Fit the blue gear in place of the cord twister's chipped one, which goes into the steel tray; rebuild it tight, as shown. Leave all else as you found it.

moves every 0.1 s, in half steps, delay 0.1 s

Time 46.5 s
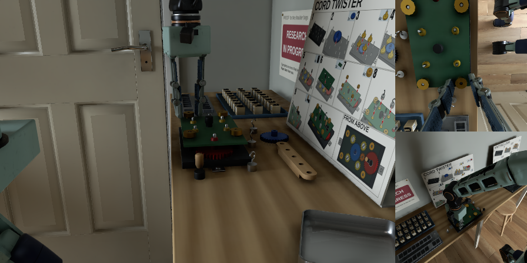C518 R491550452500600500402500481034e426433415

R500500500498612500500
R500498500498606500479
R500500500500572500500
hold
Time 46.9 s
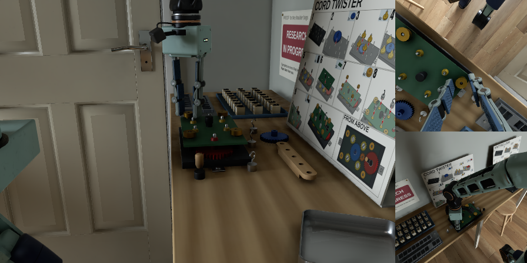C518 R491550452500600500420500560032e425434418

R502500500500504500500
hold
hold
R502500500500496500500
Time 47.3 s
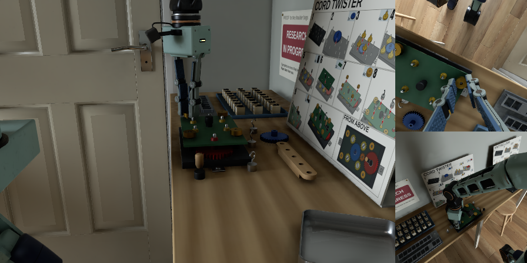C518 R491550452500600500428500570022e424434418

R502500500500462500500
R502500500500416498500
R500500500500394498500
R500500500500390498500
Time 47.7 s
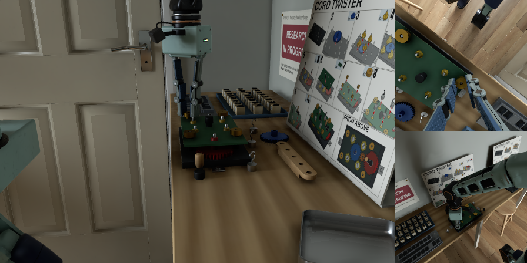C518 R491550452500600500411500545022e425434417

R500500500500390500500
R500500500502388500500
R500500500502390500500
R500500500502390500500
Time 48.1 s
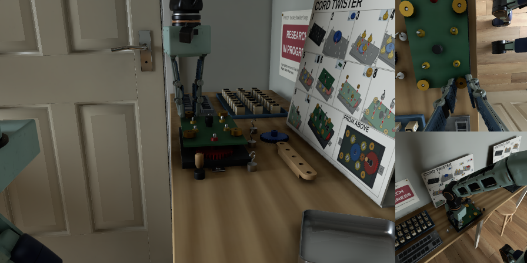C518 R491550452500600500407500463022e427434414

R500500500502388500500
R498500498502390500500
R498500498502388498500
R498500498502388498500e510502477
